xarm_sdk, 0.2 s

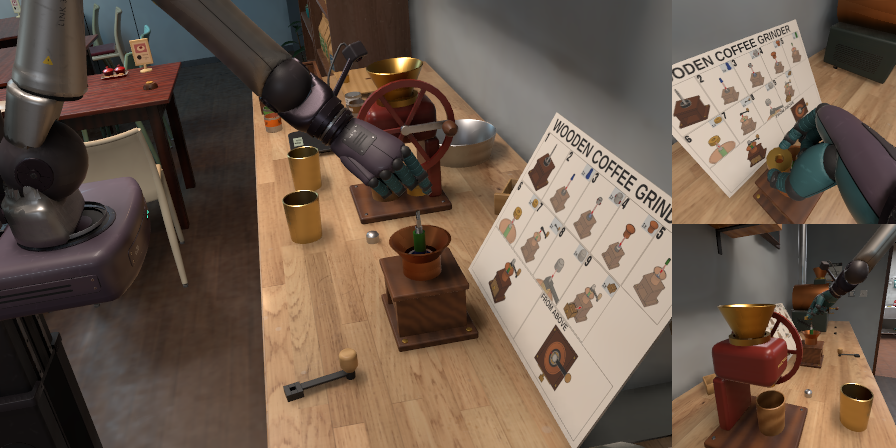R 573 -30 1133, 53 23 -81, 40 -92 0, 15, tips 15 25 124, 15 66 126, 7 45 63, -10 43 57, -21 39 53. Base. Camera 389 -912 1555, 6 88 -47, 98 -13 -12
arm.set_servo_cartesian([572.8, -30.5, 1133.3, 179.9, -35.5, 23.5])
arm.set_gripper_position(135)
arm.move_thumb(15.1, 25.4, 124.4)
arm.move_index(14.7, 66.4, 125.6)
arm.move_middle(6.9, 45.0, 63.1)
arm.move_ring(-10.0, 42.6, 56.6)
arm.move_little(-20.7, 39.0, 53.2)
base.move(0.0, 0.0, 0.0)

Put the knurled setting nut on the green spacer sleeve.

arm.set_servo_cartesian([563.3, -60.0, 1130.1, 179.9, -35.8, 24.9])
arm.set_gripper_position(0)
arm.move_thumb(15.9, 41.1, 120.4)
arm.move_index(17.0, 51.4, 121.4)
arm.move_ring(-10.2, 42.9, 56.1)
arm.move_little(-20.0, 38.9, 53.6)
base.move(0.0, 0.1, 0.0)
